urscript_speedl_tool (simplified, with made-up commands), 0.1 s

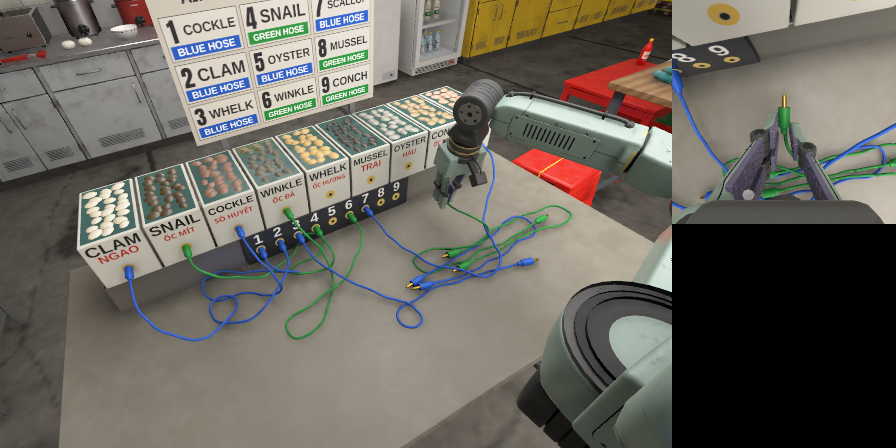R 223 522 665, -5 98 20, 96 0 29, 14. Base. Camera 608, -4 67 75, 100 6 0

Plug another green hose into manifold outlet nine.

speedl(in_tool([0.057, -0.126, 0.089, 0.08, -0.01, -0.46]), a=5)
rq_move(255)
set_base([0.000, 0.000, 0.00])
